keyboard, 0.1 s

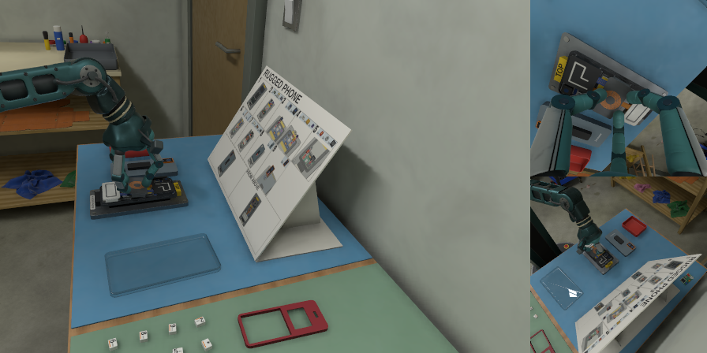R -253 447 710, -3 100 -1, -93 -3 -37, 33, tips 0 -29 152, 19 11 150, -19 11 150. Base. Camera 498, 5 49 87, 100 -9 0

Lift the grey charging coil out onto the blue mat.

> r1 j1 x16 thumb 0 -1 1 index 2 1 1 middle -2 2 1
